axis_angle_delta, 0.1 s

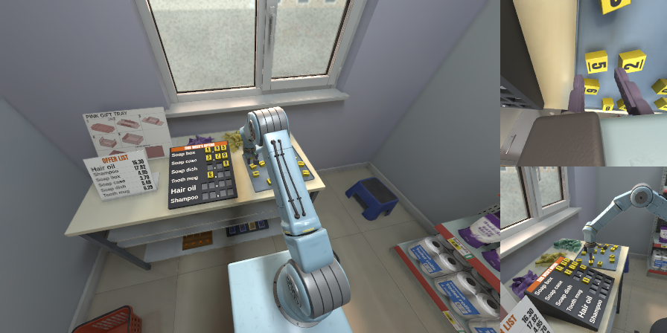R 669 34 66, 1 0 -100, 37 -93 1, 41. Camera 18 168 732, 67 -14 -73, -21 -98 0

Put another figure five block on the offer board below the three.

position: 0.0 -0.2 -1.5; rotation: 0.07 0.31 -0.95 1.6
